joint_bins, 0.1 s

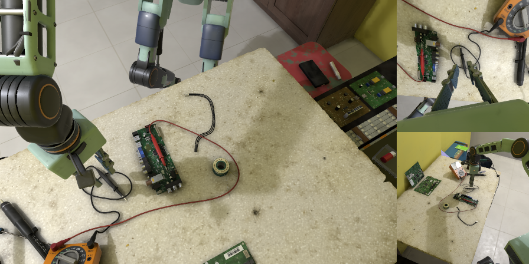R joints 7 66 21 59 -22 58 -53, 678 34 72, 0 0 -100, 92 -39 0, 27. Torso joints 270. Camera 798 299 619, -45 -14 -88, -28 96 -1

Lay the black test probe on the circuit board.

128 130 128 127 128 128 129 49 128
